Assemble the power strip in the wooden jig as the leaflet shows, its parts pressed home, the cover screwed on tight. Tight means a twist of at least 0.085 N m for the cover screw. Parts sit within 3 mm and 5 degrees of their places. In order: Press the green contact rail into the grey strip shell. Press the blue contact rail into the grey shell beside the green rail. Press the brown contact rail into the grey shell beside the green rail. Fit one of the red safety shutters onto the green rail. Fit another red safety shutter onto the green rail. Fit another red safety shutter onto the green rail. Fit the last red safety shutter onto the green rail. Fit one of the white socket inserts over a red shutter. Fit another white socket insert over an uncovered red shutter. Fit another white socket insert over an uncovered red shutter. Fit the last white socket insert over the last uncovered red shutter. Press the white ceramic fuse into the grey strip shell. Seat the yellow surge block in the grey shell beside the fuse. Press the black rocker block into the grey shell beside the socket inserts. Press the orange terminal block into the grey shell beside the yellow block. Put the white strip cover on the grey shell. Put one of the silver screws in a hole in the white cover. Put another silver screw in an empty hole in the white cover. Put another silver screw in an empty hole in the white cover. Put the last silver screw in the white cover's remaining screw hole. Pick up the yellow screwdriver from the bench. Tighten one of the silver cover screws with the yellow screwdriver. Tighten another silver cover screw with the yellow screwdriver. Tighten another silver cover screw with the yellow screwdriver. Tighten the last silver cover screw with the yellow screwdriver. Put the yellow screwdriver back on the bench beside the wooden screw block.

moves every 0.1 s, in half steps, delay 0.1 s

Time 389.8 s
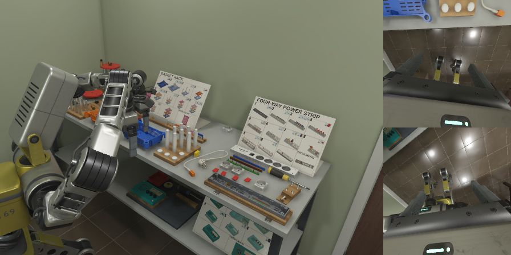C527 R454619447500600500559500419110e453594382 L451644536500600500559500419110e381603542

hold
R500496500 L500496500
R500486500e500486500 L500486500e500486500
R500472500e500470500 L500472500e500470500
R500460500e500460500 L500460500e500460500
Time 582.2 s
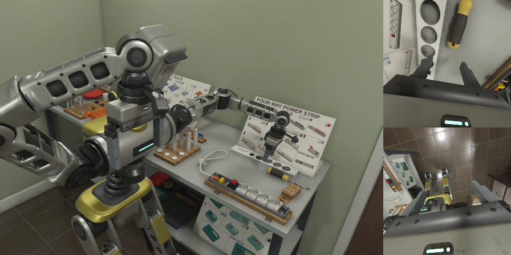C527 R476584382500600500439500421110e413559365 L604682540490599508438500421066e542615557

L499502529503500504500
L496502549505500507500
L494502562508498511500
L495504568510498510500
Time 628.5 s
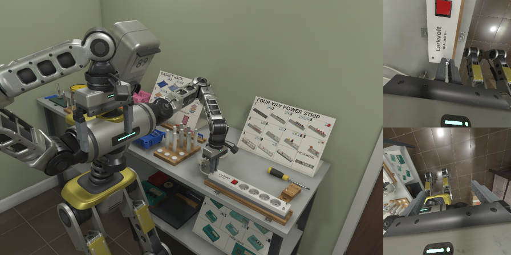C527 R457584397500600500438500421110e393559381 L535682508500600501428501431008e519609574

L500512500
L500510500
hold
hold
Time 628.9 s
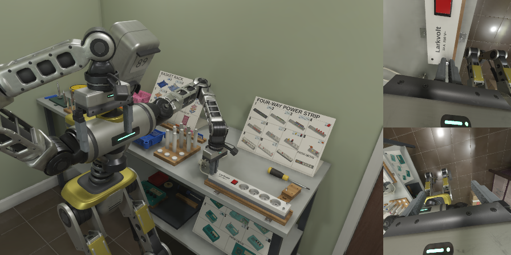C527 R456584397500600500438500421110e393559381 L535684508500600501428501430008e519609574

hold
L500504500
L500500500
L502498500
hold
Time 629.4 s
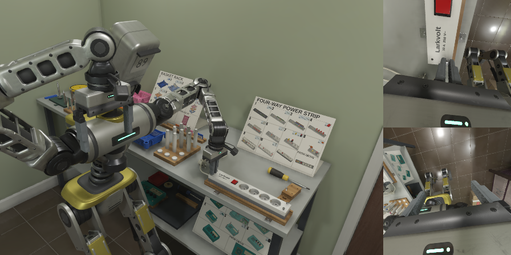C527 R457584397500600500438500421110e393559381 L536684508500600501428501430008e519609574

L502504498
L502510498
hold
hold
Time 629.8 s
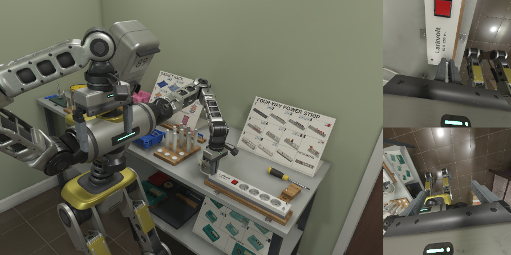C527 R456584397500600500438500421110e393559381 L536684507500600501428501430008e519610574

hold
L500504502
L498500502
L499498504
L497500507
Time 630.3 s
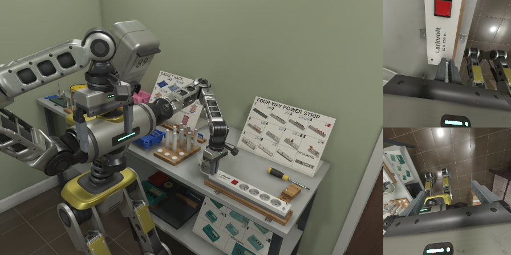C527 R457584397500600500438500421110e393559381 L536684507500600501428501431008e519609574

L497504505
L498508502
L500508502
hold
hold
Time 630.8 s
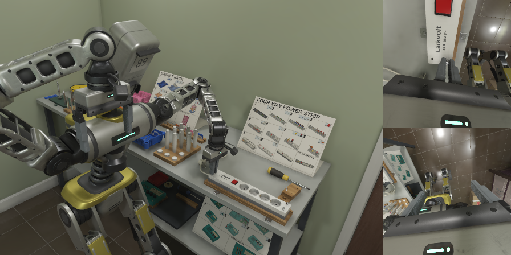C527 R457584397500600500438500421110e393559381 L536684508500600501428501431008e519609574

L500504502
L500500502
L500498498
L499500496
L499504496
L500508498
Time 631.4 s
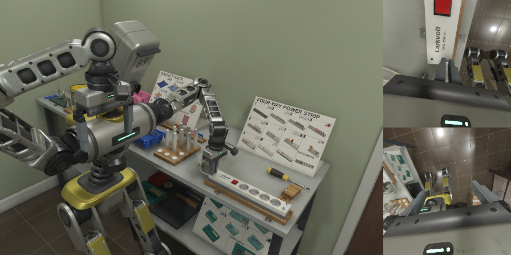C527 R457584397500600500438500421110e393559381 L535684507500600501428501430008e519610574

L500506500
hold
hold
L500500500500500500510
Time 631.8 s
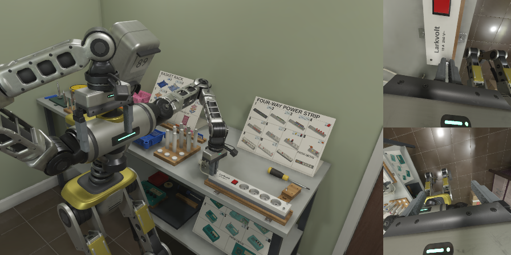C527 R457584397500600500438500421110e393559381 L535685507500600501428501431008e519610574

L500500500500500500508
hold
hold
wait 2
L502486500
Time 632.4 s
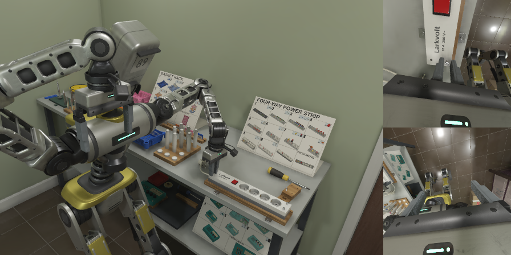C527 R457584397500600500438500421110e393559381 L535685507500600501428501430016e519610574

L508470501
L532464497
L561464492500500498503
L587474487
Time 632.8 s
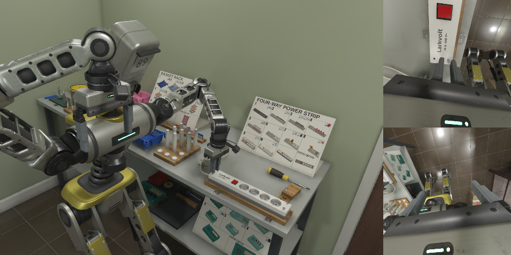C527 R457584397500600500438500421110e393559381 L540679507500600501428501431017e520611573

L601482485
L605490484
L607494484498500500500
L609498486
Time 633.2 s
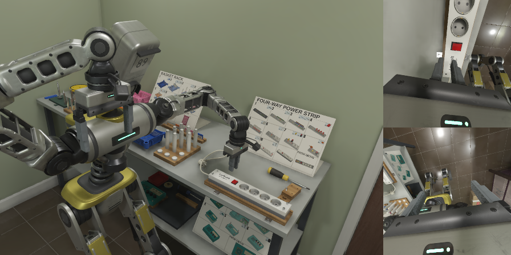C527 R457584397500600500438500421110e393559381 L562675503500600501428500431019e529622565

L609502486e545538442
L609504484
L609504484
L609508484
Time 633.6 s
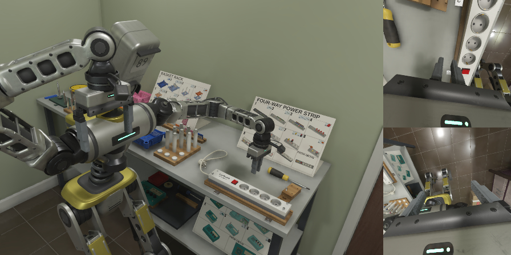C527 R457584397500600500438500421110e393559381 L585675499499600500428499431019e539630550

L607510484
L601512485
L591514489
L568512493
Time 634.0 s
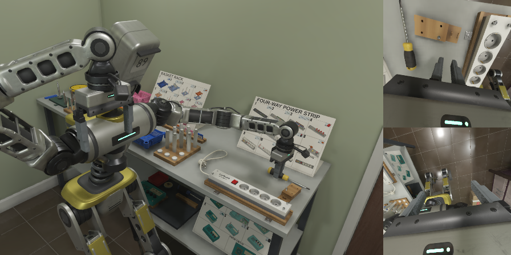C527 R457584397500600500438500421110e393559381 L607677496499600499428499431019e547630529

L544508495
L524504498
hold
hold
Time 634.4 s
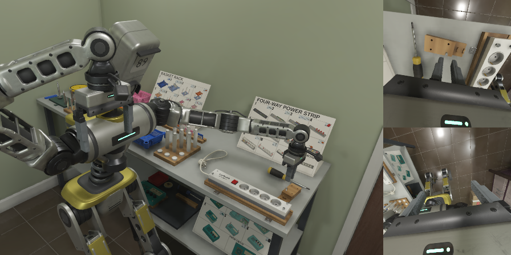C527 R457584397500600500438500421110e393559381 L615679494499600500428500431019e548628521

L502500502500500498500
hold
L500500500
hold
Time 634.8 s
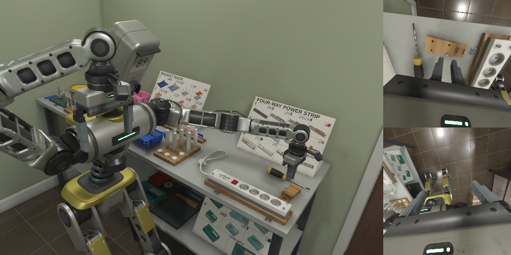C527 R457584397500600500438500421110e393559381 L615679494501600500428500431019e548628522

hold
L500514500
L500530500
L500544500
L500550500500500502500
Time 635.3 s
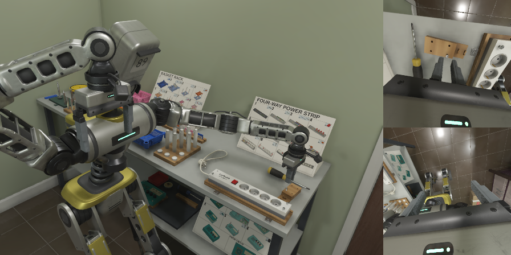C527 R457584397500600500438500421110e393559380 L615683495500600500428500431019e548631521

L500544500
L500530500
L500516502
L500504500
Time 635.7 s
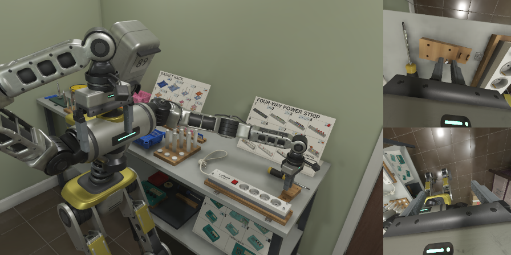C527 R457584397500600500438500421110e393559380 L615691495499600500428500431019e548633519

hold
hold
hold
L500500500500500500481
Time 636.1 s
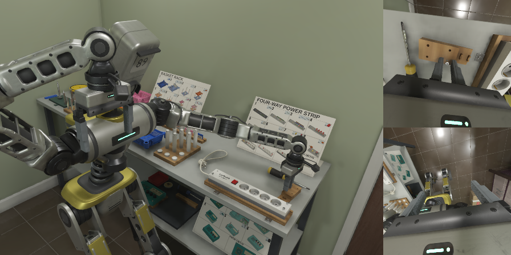C527 R457584397500600500438500421110e393559381 L615691495500600500428500431019e548633519

hold
hold
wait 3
L500486500
L500470500
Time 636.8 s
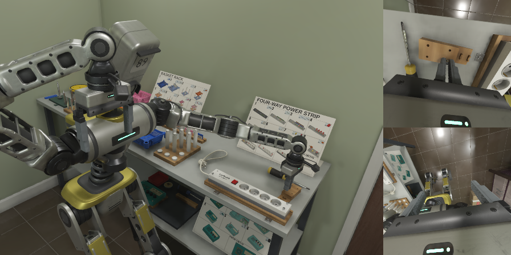C527 R457584397500600500438500421110e393559381 L615691495500600500428500431008e548633519

L500460500
L496456501
L485454505
L471456507e491490556
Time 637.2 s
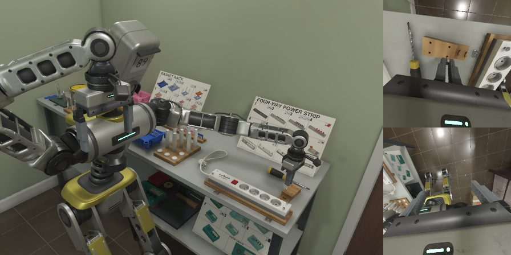C527 R457584397500600500438500421110e393559380 L615682495500600500428500431008e548630523

L446466515e483500580
L424474519e471506594
L409482524
L397488526
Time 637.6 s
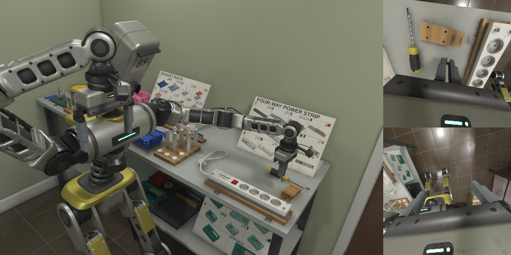C527 R457584397500600500438500421110e393560381 L602675498501600500428501431008e543630543

L391494529
L391498529
L393500526
L393504526
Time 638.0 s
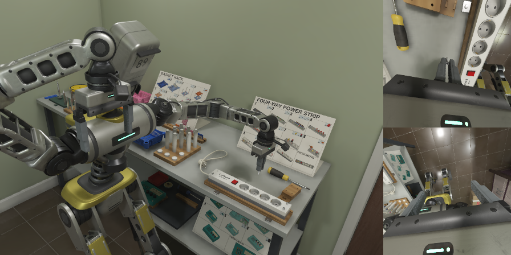C527 R457584397500600500438500421110e393559381 L579674505501600500428501431008e532624562

L393506526
L393508526
L399510525
L406512522
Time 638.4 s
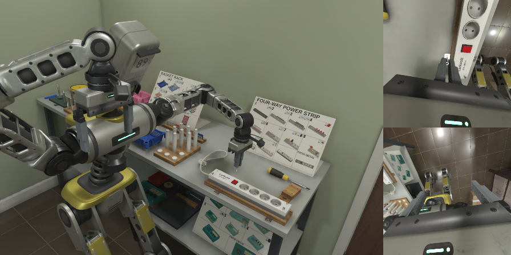C527 R457584397500600500438500421110e393559381 L556675511501600500428501431008e519609574

L426512519
L449510513
L473506507
hold
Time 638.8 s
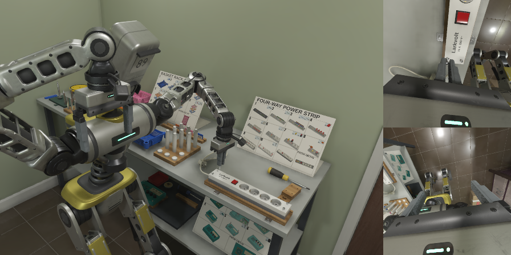C527 R457584397500600500438500421110e393559381 L542677515500600500428500431008e512602577

hold
hold
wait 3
L500504500
L502508500
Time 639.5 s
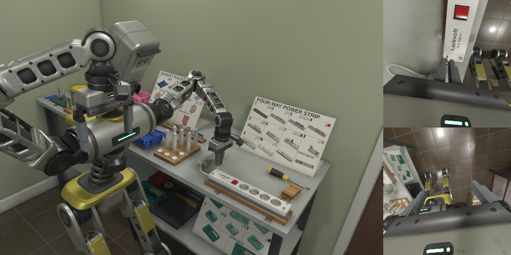C527 R457584397500600500438500421110e393559381 L542677515500600500428500431008e512602577

L502510500
L500510500
L500510500
L500508500
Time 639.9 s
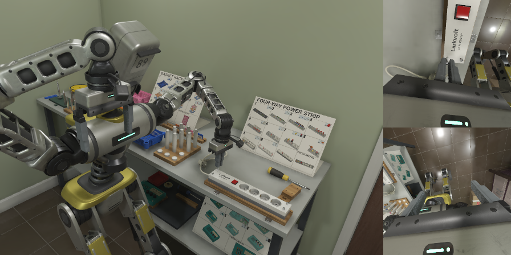C527 R457584397500600500438500421110e393559381 L542679515500600500428500431008e513602577

hold
hold
L500500500
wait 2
L500508500
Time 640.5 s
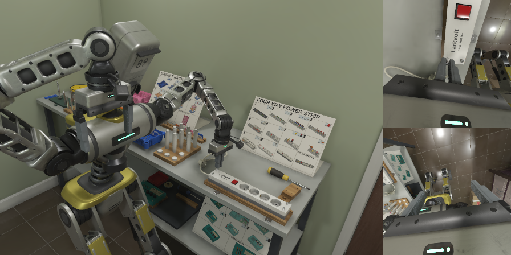C527 R457584397500600500438500421110e393559381 L542680515500600500428500431008e513602577

L500514500
L500516500
L500514500
L500512500
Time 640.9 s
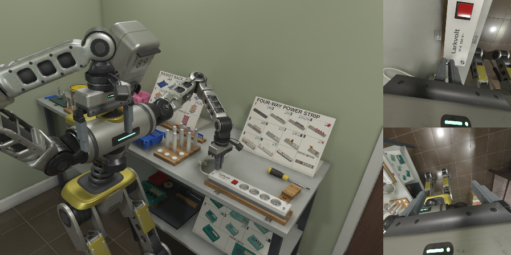C527 R457584397500600500438500421110e393559381 L542683515500600500428500431008e514603576

L500510500
hold
L502502502
hold
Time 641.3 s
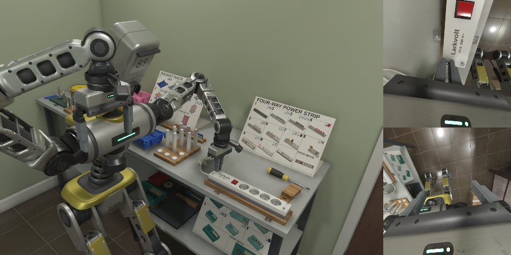C527 R457584397500600500438500421110e393559381 L541685515499600500428499431008e514604576

hold
L500500500
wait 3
L500500500500500500510
L500500500500500500508
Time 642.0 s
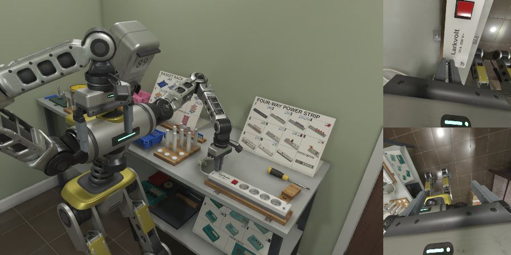C527 R457584397500600500438500421110e393559381 L541685514500600500428500431009e515604576

hold
L500500500
hold
hold
L504486501
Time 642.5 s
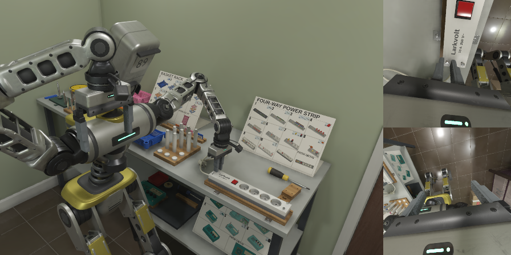C527 R457584397500600500438500421110e393559381 L541685515500600500428500431016e515604576

L512470502500498498534
L538466508495498493500
L567472515490496490500
L592482519486494486500
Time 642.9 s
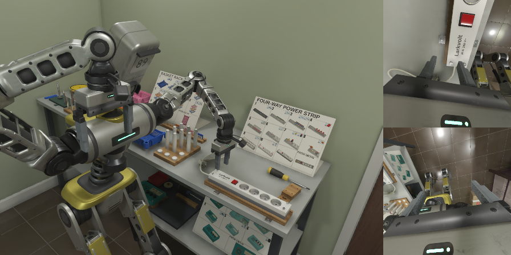C527 R457584397500600500438500421110e393559381 L550678516504600496429500429050e512602577

L607492522485492484500
L612500526485492482500
L612504524485494482500
L612508524485494482500
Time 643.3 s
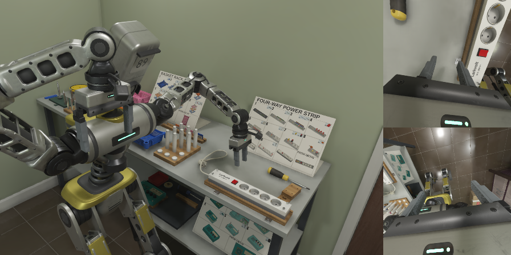C527 R457584397500600500438500421110e393560381 L574678521516597485433500426050e514604577

L614510525487494482500
L614514525489494482500
L612516524489494484500
L603520523489494486500
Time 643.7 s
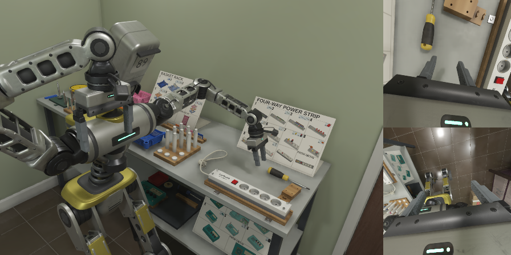C527 R457584397500600500438500421110e393560381 L598680526528593477437500423050e521612573

L591520521492496489500
L567518515497498492500
L544514509499498496500
L523508504
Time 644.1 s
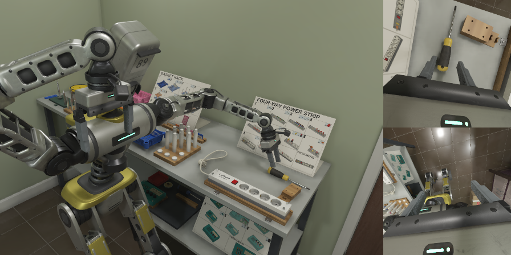C527 R457584397500600500438500421110e393560381 L613684529534590474438500421050e528621567

hold
hold
hold
hold
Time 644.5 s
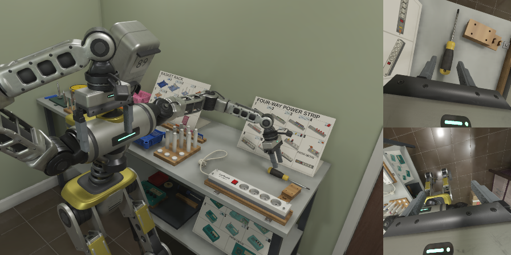C527 R457584397500600500438500421110e393559381 L614684530534590474438500421050e528622566

L498512498
L496524499498502500500
L495534497498504500500
L498540498
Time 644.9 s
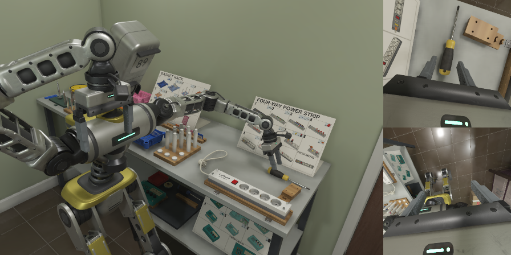C527 R457584397500600500438500421110e393559381 L614689529534590473437500422050e528623566

L498536498
L498530500
L500522500
L500520500
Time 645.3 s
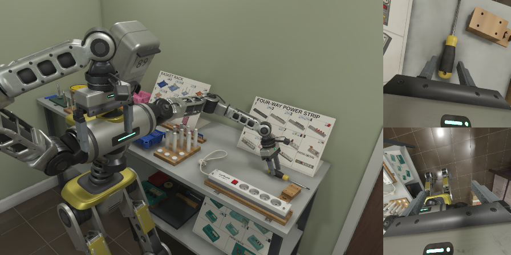C527 R457584397500600500438500421110e393559381 L613696529534590473437500422050e529625565

hold
hold
hold
L500500500500500500460
L500500500500500500460
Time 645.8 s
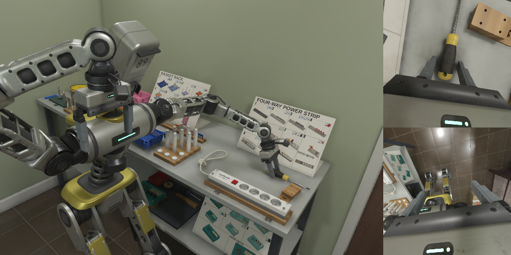C527 R457584397500600500438500421110e393559381 L613697529534590473437500422050e529625565

L500500500500500500460
L500500500500500500490
L500500500500500500490
L500500500500500500490
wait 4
R509512505506504501500e510508488 L500482500
R520524513514510502494e521516478 L498462498
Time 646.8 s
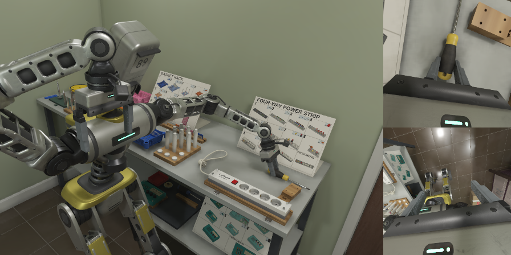C527 R457584397500600501438501422110e394560380 L613697529533590473437500422033e529625565

R532540519523516502500 L495438495502496502500
R543552527529522503494 L488422488503492508500
R552564534537526506500 L478404475508484513500
R561572536543530505494e532524472 L463398464514474522500
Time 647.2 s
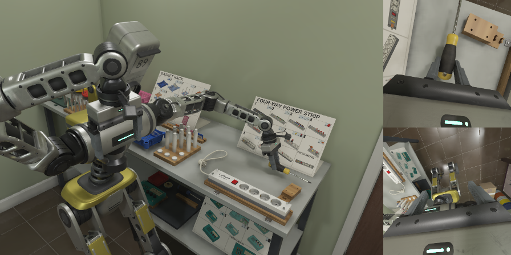C527 R465594402499598519428513432098e400564374 L611682527531592476441499419033e528621567

R565576538545532505500e531528470 L451402449515464530500
R566574540545532505494e535532470 L441410439517458538500
R567574537546532506500e535538470 L431422428516452544500e555512430
R565572536543532505494e535542470 L424432422514450546500
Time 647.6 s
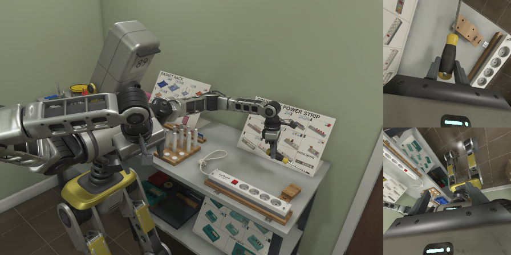C527 R479610410503586551414528458086e408571368 L600661516512599494466499406032e536623557

R556562531537526504500e530540475 L431448427509456543500e543494432
R547550525531522503500e527536479 L440462433503462540500e530474450
R544544523529522503494e525536480 L443468437500464536500e519456466
R551552528535524502500e531546479 L433468426497458541500e513456471
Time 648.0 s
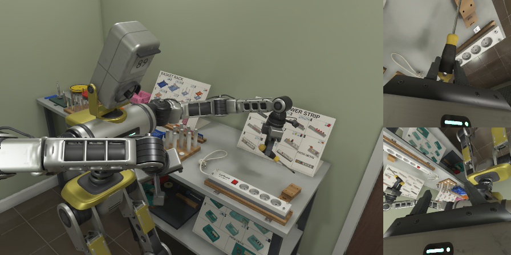C527 R491623416512570570407532484074e415579363 L585651501482598500498499400032e543617545

R562564530541528503494 L421466406492448548500e510476474
R570570531543532505500 L415470395486444551500e507500483
R570568531543534505494 L414476389480446552500e503514495
R570568533543532505500 L414484387476446549500
